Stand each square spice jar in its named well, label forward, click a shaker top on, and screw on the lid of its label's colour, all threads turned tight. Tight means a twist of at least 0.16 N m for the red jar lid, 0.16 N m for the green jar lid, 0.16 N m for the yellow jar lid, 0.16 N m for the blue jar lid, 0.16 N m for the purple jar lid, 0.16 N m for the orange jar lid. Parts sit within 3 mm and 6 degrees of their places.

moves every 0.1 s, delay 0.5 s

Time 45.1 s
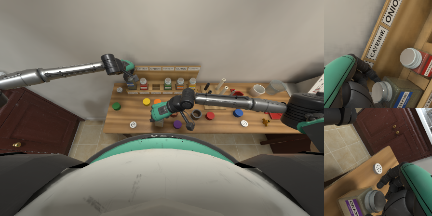C564 R497633303491597525405500468033t515514624i515580625m506544574r490540566l479539560e601566280 L453624361475596512459500409020t515478624i516430626m507455564r490457557l478458552e393547283 E500563

hold
hold
hold
hold
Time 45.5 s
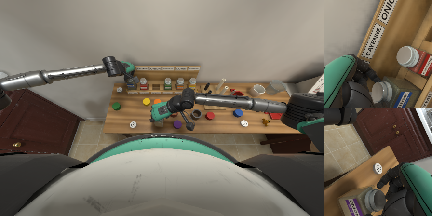C564 R497633303491597525405500468033t515514624i515580625m506544574r490540566l479539560e601566280 L453626361475596512459500409020t515478624i516430626m507455564r490457557l478458552e393548283 E500563

L501504499
L501510499
L501513499
L501511500
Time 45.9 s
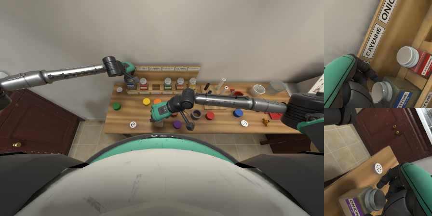C564 R497633303491597525405500468033t515514624i515580625m506544574r490540566l479539560e601566280 L453626361475596512459500409020t515478624i516430626m507455564r490457557l478458552e393548283 E500563

L501506500
hold
hold
hold
